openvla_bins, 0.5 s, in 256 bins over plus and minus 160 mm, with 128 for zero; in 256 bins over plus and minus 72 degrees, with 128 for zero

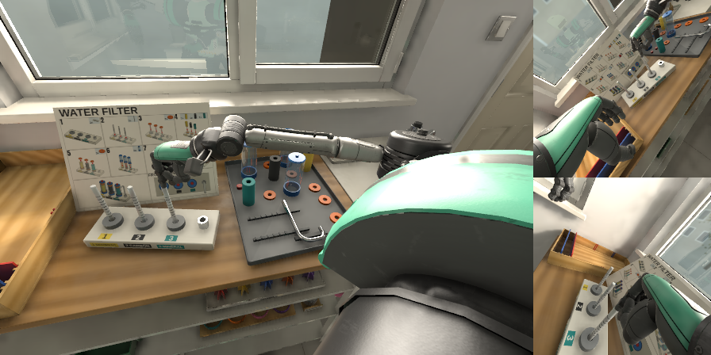R -240 14 528, -40 69 60, -88 -48 -4, 0, tips 21 44 81, 17 48 125, 6 44 74, -10 41 66, -23 39 60. L -453 114 264, -4 77 64, -16 62 -77, 50, tips 15 -14 124, 21 -79 125, 4 -79 125, -12 -80 122, -27 -82 109. Base. Head -45 37. Camera 542, 5 -77 -64

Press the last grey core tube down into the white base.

127 137 136 128 129 128 0 128 128 128 128 129 128 128 128 128 128 128 128 128 128 128 128 128 128 128 128 128 133 128 128 128 128 128 128 128 128 128 128 128 128 128 128 128 128 128 128 128 128
